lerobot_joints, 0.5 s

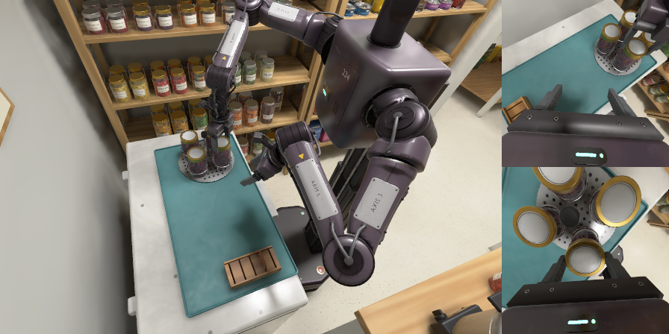R joints 100 34 -122 104 -63 3 17, 451 -153 1007, -1 0 -100, -64 -77 0, 72. L joints 45 46 -61 140 -83 -54 -45, 374 68 1085, 52 -27 -81, -47 -88 0, 88. Torso joints 887. Base. Camera 490 572 1729, -15 -62 -77, -99 15 7
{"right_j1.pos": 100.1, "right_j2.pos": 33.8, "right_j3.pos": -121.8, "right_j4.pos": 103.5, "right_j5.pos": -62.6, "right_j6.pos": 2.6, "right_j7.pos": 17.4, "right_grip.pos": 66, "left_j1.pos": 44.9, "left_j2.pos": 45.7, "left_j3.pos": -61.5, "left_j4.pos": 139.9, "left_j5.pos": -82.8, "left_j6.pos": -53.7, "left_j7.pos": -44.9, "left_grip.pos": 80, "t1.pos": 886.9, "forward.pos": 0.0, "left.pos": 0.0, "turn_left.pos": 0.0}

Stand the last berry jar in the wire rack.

{"right_j1.pos": 97.7, "right_j2.pos": 32.6, "right_j3.pos": -123.4, "right_j4.pos": 101.6, "right_j5.pos": -60.0, "right_j6.pos": 1.0, "right_j7.pos": 16.8, "right_grip.pos": 58, "left_j1.pos": 44.9, "left_j2.pos": 45.7, "left_j3.pos": -61.5, "left_j4.pos": 139.9, "left_j5.pos": -82.9, "left_j6.pos": -53.7, "left_j7.pos": -44.8, "left_grip.pos": 80, "t1.pos": 886.9, "forward.pos": 0.0, "left.pos": 0.1, "turn_left.pos": 0.0}
